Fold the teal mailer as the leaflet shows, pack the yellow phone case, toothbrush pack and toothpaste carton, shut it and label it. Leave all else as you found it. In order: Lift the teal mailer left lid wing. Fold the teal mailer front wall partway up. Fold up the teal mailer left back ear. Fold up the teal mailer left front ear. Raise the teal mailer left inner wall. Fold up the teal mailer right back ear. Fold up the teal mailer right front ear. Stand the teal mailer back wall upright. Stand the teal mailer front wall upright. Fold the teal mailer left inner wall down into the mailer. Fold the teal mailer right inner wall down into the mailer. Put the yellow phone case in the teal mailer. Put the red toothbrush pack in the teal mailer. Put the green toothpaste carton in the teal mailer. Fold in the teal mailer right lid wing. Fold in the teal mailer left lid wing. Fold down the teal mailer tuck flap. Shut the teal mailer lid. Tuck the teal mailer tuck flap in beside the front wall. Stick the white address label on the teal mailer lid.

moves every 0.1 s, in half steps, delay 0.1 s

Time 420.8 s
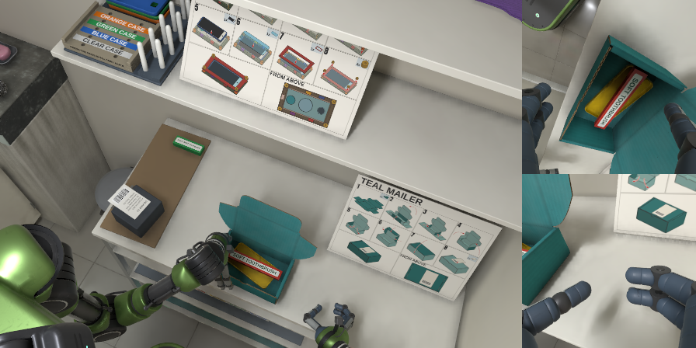C560 R560831330505547588600500494033t500474629i512524630m488525630e497812244 L484818361529596505490498599126t500573645i512429647m488429646e404815315

L440466556476420449500
L444472559474420451500
L446478561470420452500
L451484566470418452500
L454490570469418454500
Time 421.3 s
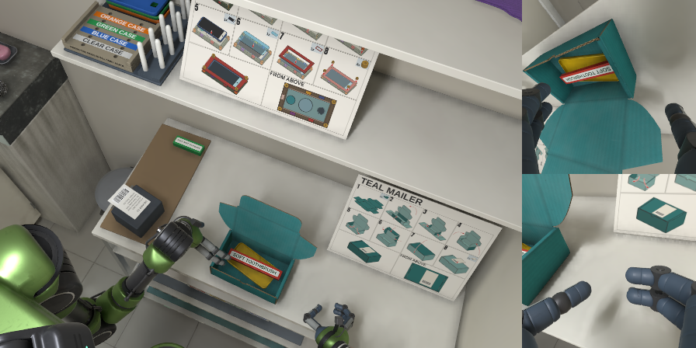C560 R560831330505547588600500494033t500474629i512524630m488525630e497812244 L473812374557581513441530575126t500573645i512429647m488428646e398815312

L459496575469418454500
L462502581469418454500
L464508586469418456500
L467512592469418456500
L472514595469418456500
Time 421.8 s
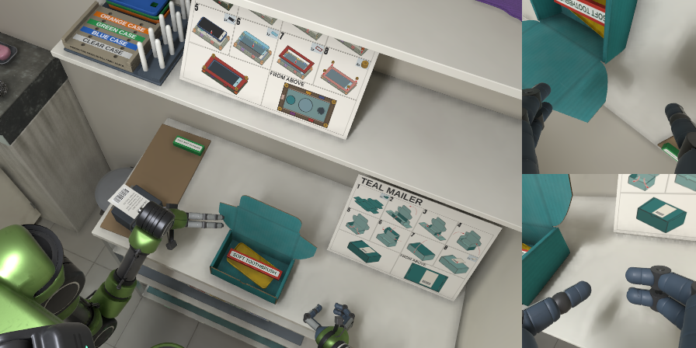C560 R560831330505547588600500494033t500474629i512524630m488525630e497812244 L466813392568565535427565521126t500573645i512429647m488428646e399815313

L474516599471416456500
L479516600471416456500
L481518602469416456500
L483516604467416458500
L483516602465416459500
